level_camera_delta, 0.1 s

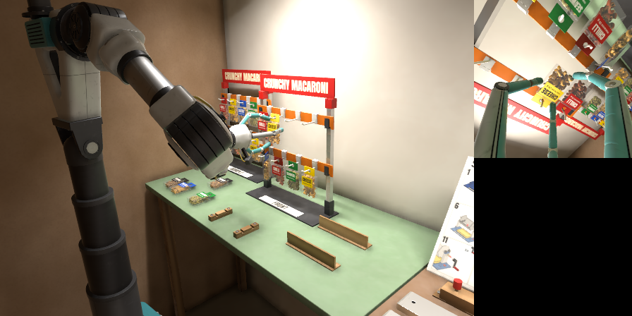R 105 296 1148, 72 8 69, -69 14 71, 73, tips 0 -32 201, 48 27 200, -37 21 200. Base. Camera 572, -2 32 95, 100 6 0

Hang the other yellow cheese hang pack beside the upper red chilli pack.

R511503509505499493485t500504499i491495500m507498499 B500500500
